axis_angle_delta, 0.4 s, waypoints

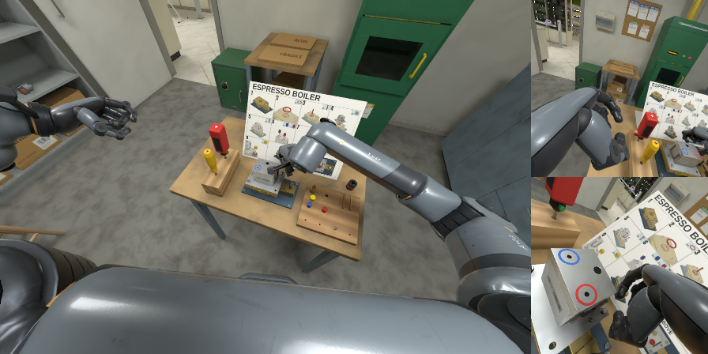R 522 -32 915, 6 -4 -100, 97 26 5, 10, tips 17 28 108, 26 65 109, 6 44 75, -13 40 67. L 446 375 1131, 11 -76 -64, -99 -14 0, 7, tips 17 -30 107, 25 -63 109, 6 -44 75, -13 -40 67. Base. Head 5 56. Camera 121 7 1435, 56 5 -83, 9 -100 0

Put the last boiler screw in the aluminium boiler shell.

right position: 5.4 -2.8 4.7; rotation: 0.03 0.03 -1.00 25.6; gripper: 1.0; thumb: 0.0 0.0 0.0; index: 0.0 0.0 0.0; middle: 0.0 0.0 0.0; ring: 0.0 0.0 0.0
left position: 0.0 0.0 0.0; gripper: 0.7; thumb: 0.0 0.0 0.0; index: 0.0 0.0 0.0; middle: 0.0 0.0 0.0; ring: 0.0 0.0 0.0
base: 0.0 0.0 0.0
